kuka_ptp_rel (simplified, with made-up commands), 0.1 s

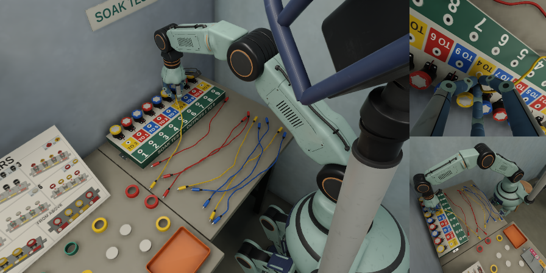R joints 5 42 57 1 70 -97, 620 -57 78, 1 0 -100, -2 100 0, 5, tips 0 -9 147, 10 5 147, -9 5 147. Torso joints 169. Base. Camera -1 489 781, 43 -49 -76, -77 -64 -3

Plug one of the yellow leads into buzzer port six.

GRIP(3.7)
SET_thumb({thumb_x 0.0, thumb_y -5.5, thumb_z -0.5})
SET_index({index_x 5.9, index_y 2.0, index_z 0.5})
SET_middle({middle_x -6.0, middle_y 2.0, middle_z 0.5})
